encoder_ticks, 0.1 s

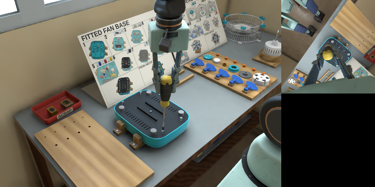R joints 14 4 7 126 -1 50 -146, 378 -40 1027, 0 0 -100, 64 77 0, 31. Torso joints 372. Base. Camera -25 461 1469, 57 -57 -59, -71 -70 -1
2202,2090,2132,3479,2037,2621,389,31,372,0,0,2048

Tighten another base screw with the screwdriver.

2205,2096,2135,3484,2036,2610,316,22,372,0,0,2048
